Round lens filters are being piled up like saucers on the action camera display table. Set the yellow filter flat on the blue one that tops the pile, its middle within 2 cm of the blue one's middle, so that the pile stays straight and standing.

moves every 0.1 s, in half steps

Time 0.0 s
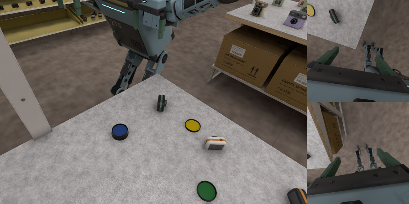C544 R417568452499600499422500562110e376532515 L500576428501600500422501562110e573534447

L500500500500500500473
L507506490
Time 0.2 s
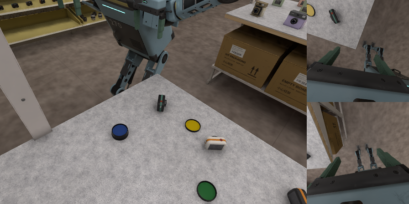C544 R417568452499600499422500562110e376532515 L500576428501600500422501562096e573534447

L518516475
L530526459
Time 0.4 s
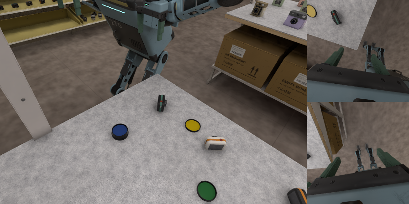C544 R417568453499600499422500562110e376532515 L503578424501600500422501562083e574537446

L539534445
L545538437
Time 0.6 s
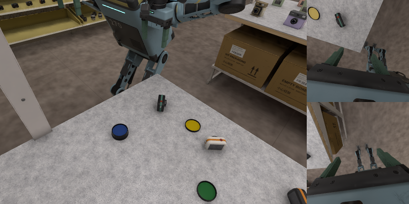C544 R417568452499600499422500562110e376532515 L507582418500600500422500562083e577543444

L549540432e521542497
L551542428e518516513
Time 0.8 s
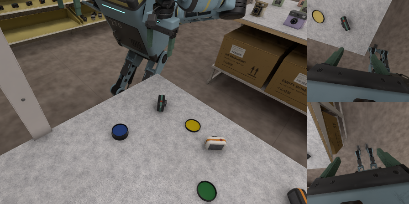C544 R417568452499600499422500562110e376531515 L513587410500600501422500562083e579549443

L552542427e515520508
L554544428e513536496
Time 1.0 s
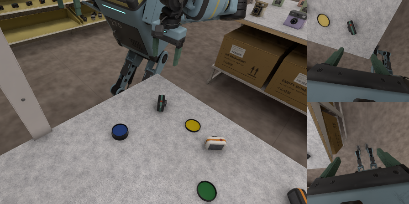C544 R417568453499600499422500562110e376532515 L518591402500600501422500563083e581551444

L552544427e510536493
L552544427e506530492
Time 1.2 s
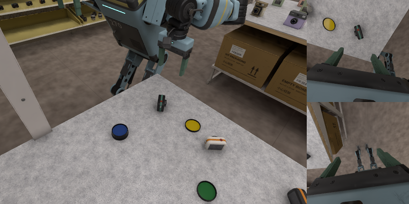C544 R417568452499600499422500562110e376532515 L524597394500600501422499563083e582555443

L552542427e503522492
L552544427e499520490
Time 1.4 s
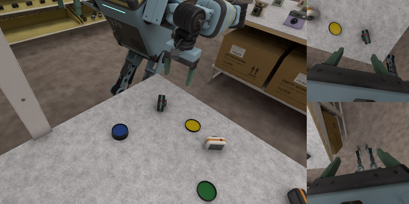C544 R417568452499600499422500562110e376531515 L529601386500600501422499563083e582558441

L554546428e496522487
L552548430e494532481
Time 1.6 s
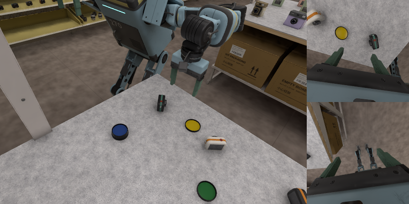C544 R417568452499600499422500562110e376532515 L535606379500600501422499563083e582561440

L549550432e491540476
L545558437497500500500e490548474
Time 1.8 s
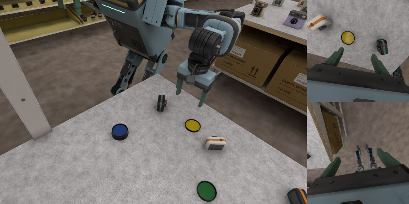C544 R417568452499600499422500562110e376532515 L540612372500600501422499563083e581565437

L542564439e490564477
L533566453e489564480
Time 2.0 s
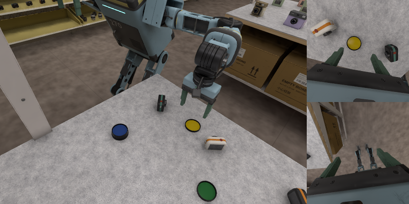C544 R417568452499600500422500562110e376532515 L544620365499600501422499563083e579572434

L521562470
L512548483
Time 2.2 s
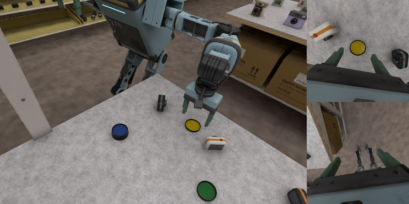C544 R417568452499600499422500562110e376531515 L546627363499600501422499563083e579578433

L506534495
L503516497
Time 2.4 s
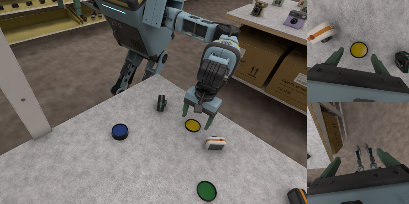C544 R417568452499600499422500562110e376532515 L547629362500600500422499563083e579578433

L501506499
hold
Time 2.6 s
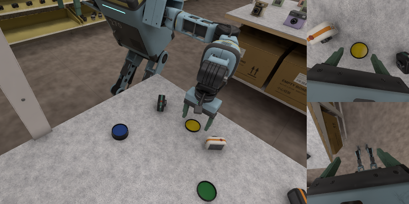C544 R417568452499600499422500562110e376532515 L547630362500600500422500563083e579578433

hold
hold
L499502501
